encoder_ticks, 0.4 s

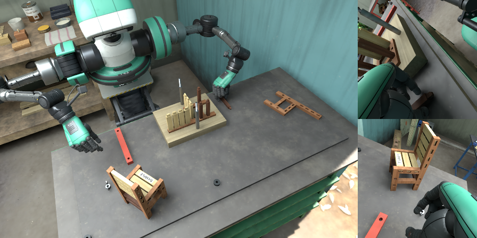R joints 131 78 -104 126 83 -59 59, 502 -195 152, 2 33 -94, 100 0 2, 14, tips 15 26 125, 15 67 125, 6 44 74, -10 40 66, -21 39 60. L joints -46 72 61 114 118 -78 -91, 388 386 28, 26 -1 -97, 1 100 0, 12, tips 15 -28 125, 15 -68 126, 6 -43 74, -10 -40 66, -22 -39 59. Torso joints 166. Base. Camera 1126 -80 843, -64 21 -74, 40 91 -9
3539,2931,865,3486,2992,1374,2722,14,15,26,125,15,67,125,6,44,74,-10,40,66,-21,39,60,1526,2866,2742,3341,3391,1165,1016,12,15,-28,125,15,-68,126,6,-43,74,-10,-40,66,-22,-39,59,166,0,0,2048

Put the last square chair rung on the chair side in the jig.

3532,2841,929,3493,3024,1445,2769,17,15,24,125,15,69,125,6,44,74,-10,40,66,-21,39,60,1525,2864,2738,3339,3390,1167,1010,0,15,-36,125,16,-57,126,6,-43,74,-10,-40,66,-21,-39,59,166,0,0,2048
